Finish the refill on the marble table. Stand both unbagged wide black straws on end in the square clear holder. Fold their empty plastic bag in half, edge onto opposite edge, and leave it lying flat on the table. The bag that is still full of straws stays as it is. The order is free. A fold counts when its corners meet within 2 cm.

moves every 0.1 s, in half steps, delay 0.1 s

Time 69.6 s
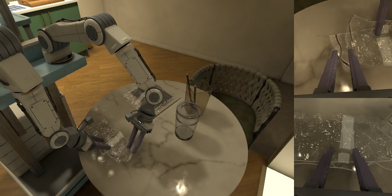C540 R449662365545579542568500427042e408540343 L480655351464587466431500573022e457551403

L517528508
L513522506
L511516505
L506502503
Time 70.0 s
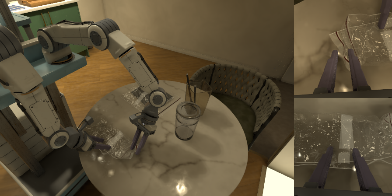C540 R449662365545579542568500427042e408540343 L483658352463586466431500573022e459555403

L502488502
L496468502
L487454505
L473446509
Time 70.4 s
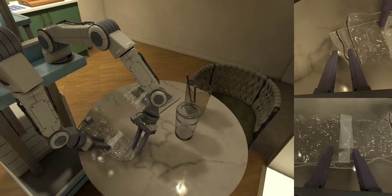C540 R449663365545579542568500427042e408540343 L483656352464587466431500573022e458552404

L458444513
L447448518
L439456519
L437470521
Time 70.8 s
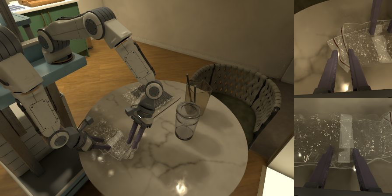C540 R449663365545579542568500427042e408540343 L476647355464587466431500573022e454540405

L437484519
L446494516
L458500513
L475502507
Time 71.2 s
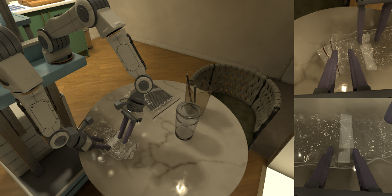C540 R449663365545579542568500427042e408540343 L468645357464587466431500573022e451533405

hold
hold
hold
hold
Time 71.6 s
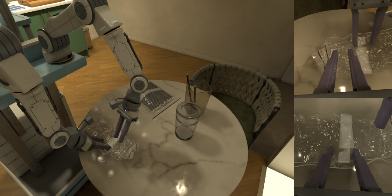C540 R449663365545579542568500427042e408540343 L465645358464587466431500573022e450533405

L499502492500500500486
L498506482
L498512466
L498516453
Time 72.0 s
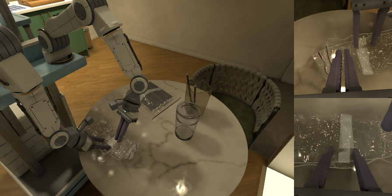C540 R449663365545579542568500427042e408540343 L465646356464587466431500573005e450534404

L496518447
L498520447
L499526460
L501530472
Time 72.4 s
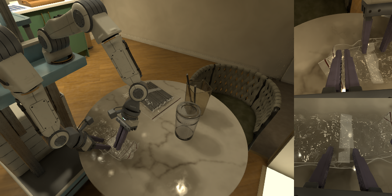C540 R449663365545579542568500427042e408540343 L465649348464587466432500573005e450539399

L502534482
L503534488
L507532491
L511526491
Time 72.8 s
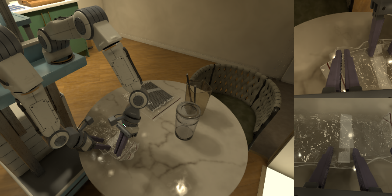C540 R449662365545579542568500427042e408540343 L465654345464587466431500573005e451544397

L517520490
L524516489
L526512489
L526510487
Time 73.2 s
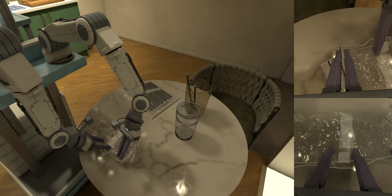C540 R449663365545579542568500427042e408540343 L468657344464587466431500573006e452548397

L526510487
L528512487
L526512489
L526512489
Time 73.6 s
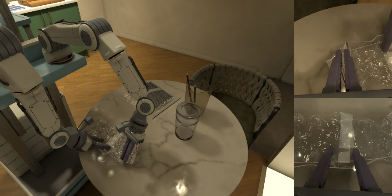C540 R449663365545579542568500427042e408540343 L472658342464587466431500573006e454553396

L523512491
L523512491
L519512492
L515510494
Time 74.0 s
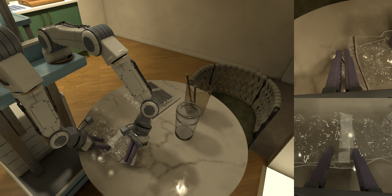C540 R449663365545579542568500427042e408540343 L476660340464587466431500573005e455557396

hold
hold
hold
L502500500
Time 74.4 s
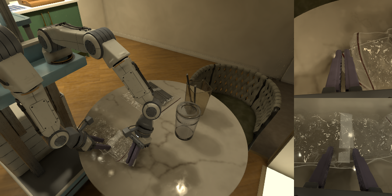C540 R449663365545579542568500427042e408540343 L477661340464587466431500573005e455559396

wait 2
L500492500
L500482498
L498466498
L494454499
L483448504
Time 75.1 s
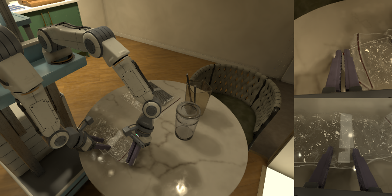C540 R449663365545579542568500427042e408540343 L477658340464587466431500573005e454556396

L473448509
L460460517
L449474524
L440488529
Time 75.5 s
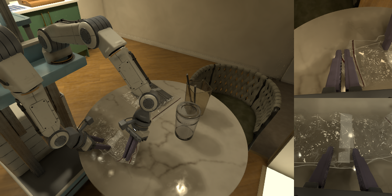C540 R449663365545579542568500427042e408540343 L473651341464587466431500573005e452546397

L438496529
L445500526
L457500521
L474500513
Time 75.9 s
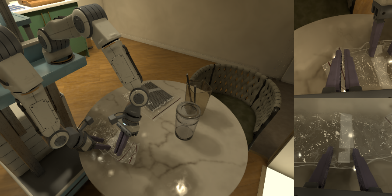C540 R449663365545579542568500427042e408540343 L464650346464587465431500573005e449539398

hold
hold
hold
hold
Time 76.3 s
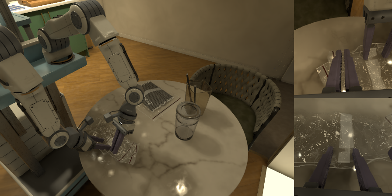C540 R449663365545579542568500427042e408540343 L461650347464587466431500573005e448538398

L502506496
L505510493
L510518487
L514524484
L512530485
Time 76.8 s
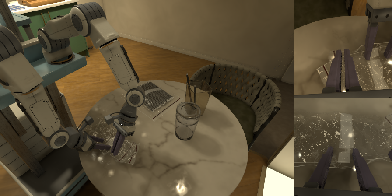C540 R449663365545579542568500427042e408540343 L463652345464587466431500573005e449541397

L510532487
L507532493
L505532495
L502530496
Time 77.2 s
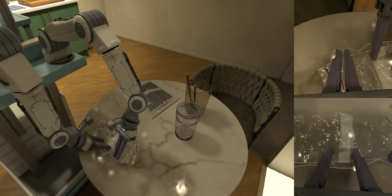C540 R449663365545579542568500427042e408540343 L464657344464587466431500573005e450546396

L502530496
L502526498
L502522498
L502516498
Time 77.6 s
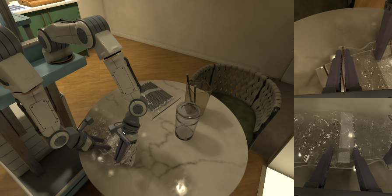C540 R449662365545579542568500427042e408540343 L464661343464587466432500573006e451550395

L502512498
L500510500
L500506500
L502504498
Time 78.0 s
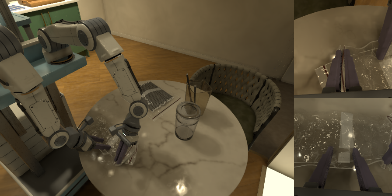C540 R449662365545579542568500427042e408540343 L464662343464587466431500573006e452551395

L506502497
L511502493
L515502492
L517502490
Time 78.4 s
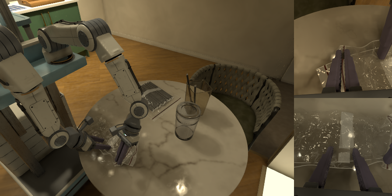C540 R449662365545579542568500427042e408540343 L466662342463587466431500573006e452552395

L520502488
L522502488
L522502488
L522502488
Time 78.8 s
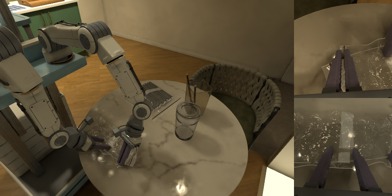C540 R449662365545579542568500427042e408540343 L468662341463587466432500573006e453554395

L522502488
L522502488
L520502488
L517502490
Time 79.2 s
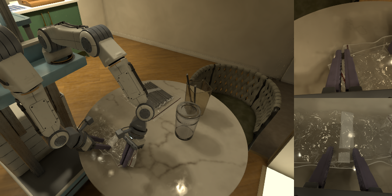C540 R449662365545579542568500427042e408540343 L471663339463587466432500573006e453557395

L515502492
hold
L506502497
hold
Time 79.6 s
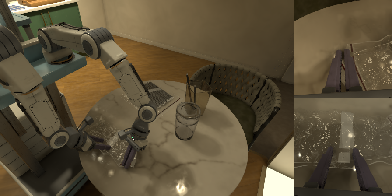C540 R449662365545579542568500427042e408540343 L473663338463587466432500573006e454559394

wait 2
L504496498
L506488499
L512474497
L518462498
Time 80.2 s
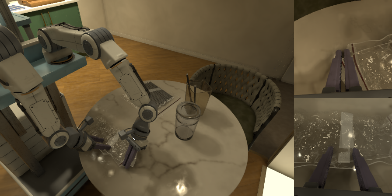C540 R449663365545579542568500427042e408540343 L474661338464587466431500573005e454558395

L526454499
L532452500
L532456500
L526464499
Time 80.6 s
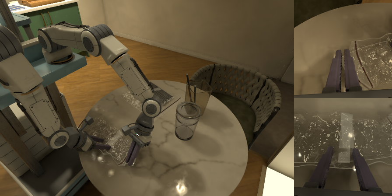C540 R449663365545579542568500427042e408540343 L478654338464587466431500573005e454556396

L516476500
L510488501
hold
hold
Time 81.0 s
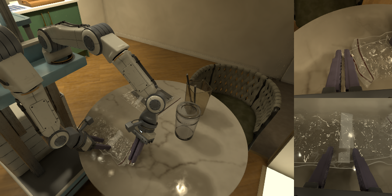C540 R449663365545579542568500427042e408540343 L480651338464587466431500573005e455556397

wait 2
L490502501
L478506501
L459510503
L445516505
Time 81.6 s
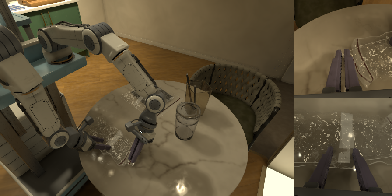C540 R449663365545579542568500427042e408540343 L479652338464587466431500573005e454554396

L439518507
L439520507
L449524506
L463530506
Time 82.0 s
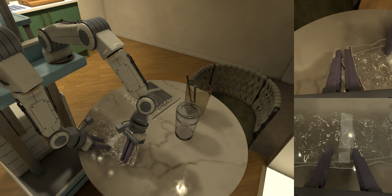C540 R449663365545579542568500427042e408540343 L470655339464587466431500573005e451549395

L475534503
L486534502
L492530501
L496526502
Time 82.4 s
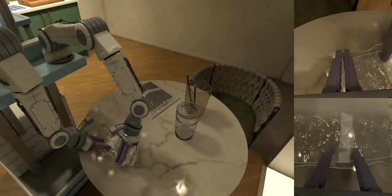C540 R449663365545579542568500427042e408540343 L466660339464587466431500573005e451551394

L498520500
L500514500
hold
hold
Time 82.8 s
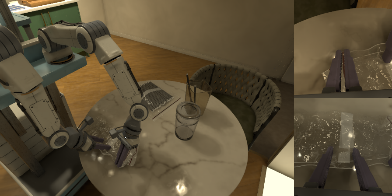C540 R449663365545579542568500427042e408540343 L465662340464587466431500573006e451553393

L502504498
L506504497
L511504495
L513502493
L515502490
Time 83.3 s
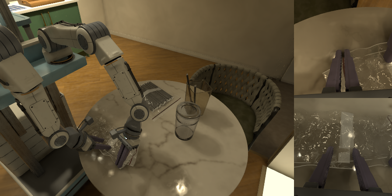C540 R449662365545579542568500427042e408540343 L466663339463587466432500573006e451554393

L518504488
L518504488
L517504490
L515502492
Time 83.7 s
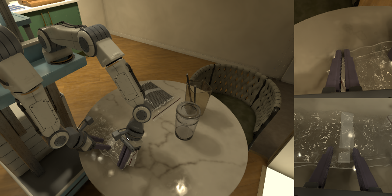C540 R449662365545579542568500427042e408540343 L469663338463587466432500573006e452556393

L511504491
L509504493
hold
hold
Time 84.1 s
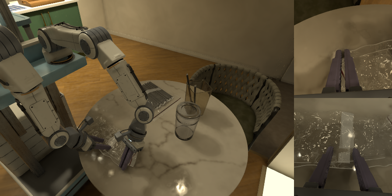C540 R449662365545579542568500427042e408540343 L470663336463587466432500573006e452558393

hold
hold
L500498498
L502490498
L508480499
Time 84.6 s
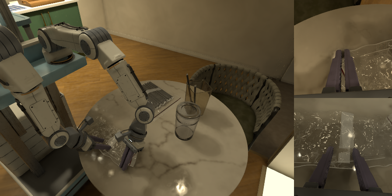C540 R449663365545579542568500427042e408540343 L471662336464587466431500573005e452558393

L516472500
L528468499
L538466499
L544468499
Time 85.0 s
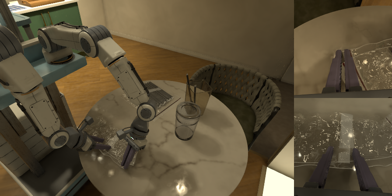C540 R449663365545579542568500427042e408540343 L474658336464587466431500573005e453557394

L548470500
L542474501
L534478500
L522486501
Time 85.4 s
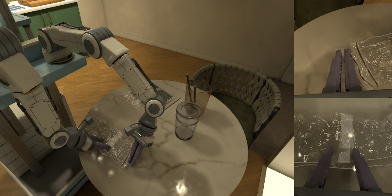C540 R449663365545579542568500427042e408540343 L481654336464587466432500573005e455559396

hold
hold
hold
hold
L500508500
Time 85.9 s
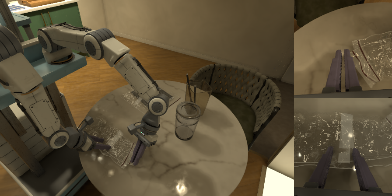C540 R449663365545579542568500427042e408540343 L482653336464587466431500573005e455560396

L498516502
L498528504
L497536506
L497538508
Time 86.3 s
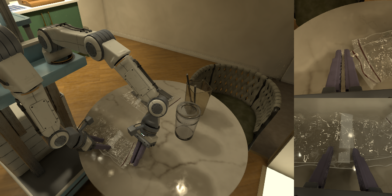C540 R449663365545579542568500427042e408540343 L482656337464587466432500573005e455562396

L497536506
L498532504
L498526502
L500518500
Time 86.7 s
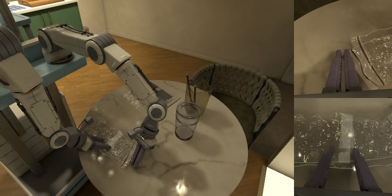C540 R449663365545579542568500427042e408540343 L481661337464587466431500573005e456565396

L500514500
hold
hold
L498504498
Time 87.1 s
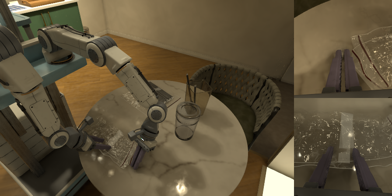C540 R449663365545579542568500427042e408540343 L482663337464587466431500573006e456567396

L495504495
L491502491
L487502488
L484502486
L484502484
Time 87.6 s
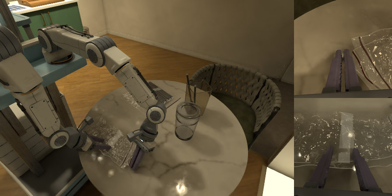C540 R449663365545579542568500427042e408540343 L480663336464587466431500573005e455566395

L484502484
L484502484
L486502486
L487502488
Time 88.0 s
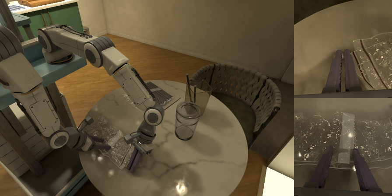C540 R449663365545579542568500427042e408540343 L478663333464587466431500573005e454566394

hold
L495502495
L498496498
L498488498
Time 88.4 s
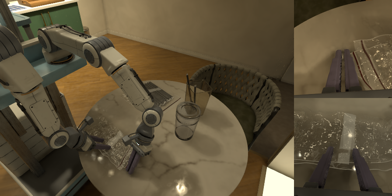C540 R449663365545579542568500427042e408540343 L477663333464587466431500573005e454566393

L500474496
L502460496
L505458495
L504462497
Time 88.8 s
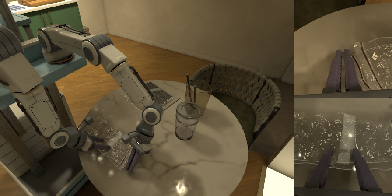C540 R449663365545579542568500427042e408540343 L477658332464587466431500573005e453562393

L502474498
hold
hold
hold
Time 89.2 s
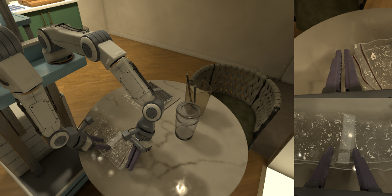C540 R449663365545579542568500427042e408540343 L478655332464587466431500573005e453560393

hold
L503494508
L510486519502500498500
L516478538504500497500
L520474553507500495500
L518480567507500493500
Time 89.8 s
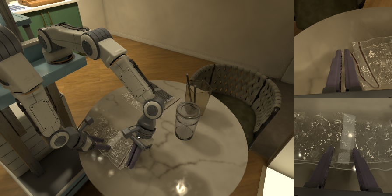C540 R449663365545579542568500427042e408540343 L479652335465587467431500573005e454556395

L513488576507500493500
L511496580507500491500
L508500582507500493500
L507506577507500493500
